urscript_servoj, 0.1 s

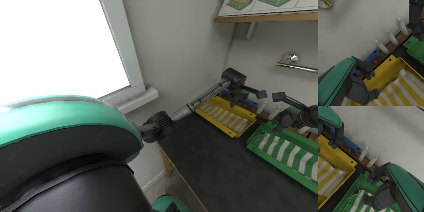R joints 61 13 -48 81 25 -75 45, 637 -2 98, 1 15 -99, 100 5 1, 30, tips 15 25 124, 24 69 126, 6 69 125, -10 40 66, -21 39 60. L joints 53 15 -24 79 19 -76 7, 675 169 96, 5 8 -100, -98 21 -3, 30, tips 15 -24 124, 23 -69 126, 7 -69 126, -10 -40 66, -22 -39 60. Torso joints 199. Base. Head 50 35. Camera 133 70 514, 41 63 -66, 75 -64 -14
servoj([1.0599, 0.2297, -0.8369, 1.4210, 0.4352, -1.3062, 0.7849]) # right
rq_move(176) # right
set_thumb([0.015, 0.025, 0.124]) # right
set_index([0.024, 0.069, 0.126]) # right
set_middle([0.006, 0.069, 0.125]) # right
set_ring([-0.010, 0.040, 0.066]) # right
set_little([-0.021, 0.039, 0.060]) # right
servoj([0.9181, 0.2699, -0.4118, 1.3869, 0.3402, -1.3217, 0.1156]) # left
rq_move(176) # left
set_thumb([0.015, -0.024, 0.124]) # left
set_index([0.023, -0.069, 0.126]) # left
set_middle([0.007, -0.069, 0.126]) # left
set_ring([-0.010, -0.040, 0.066]) # left
set_little([-0.022, -0.039, 0.060]) # left
set_torso([0.199])
set_base([0.000, 0.000, 0.0000])
set_head([0.8736, 0.6126])

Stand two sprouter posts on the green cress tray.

servoj([1.0586, 0.2307, -0.8379, 1.4333, 0.4321, -1.3139, 0.7903]) # right
set_middle([0.006, 0.070, 0.125]) # right
set_ring([-0.010, 0.040, 0.065]) # right
set_little([-0.021, 0.039, 0.059]) # right
servoj([0.9117, 0.2760, -0.4088, 1.4035, 0.3420, -1.3286, 0.1170]) # left
rq_move(175) # left
set_ring([-0.010, -0.040, 0.065]) # left
set_little([-0.021, -0.040, 0.059]) # left
set_base([0.021, -0.019, -0.0773])
